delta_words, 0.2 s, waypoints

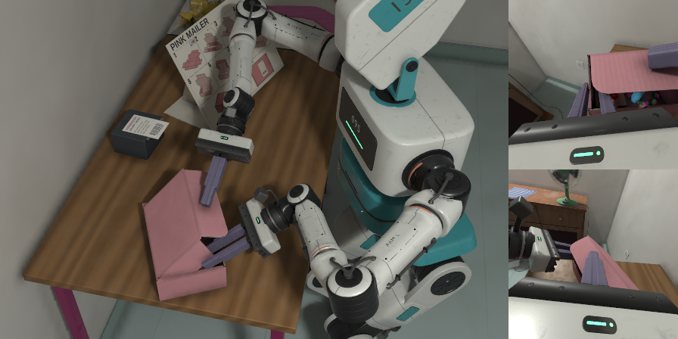R -109 1052 965, -28 42 -86, -95 -1 30, 0. L -108 1139 868, -84 49 -23, -29 -5 95, 22. Base. Camera 1247, 0 70 71, 100 0 0

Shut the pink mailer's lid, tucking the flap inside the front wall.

R down 1 tipaway 0 L right 22 up 13 away 4 tipaway 0 open 1 B500500500
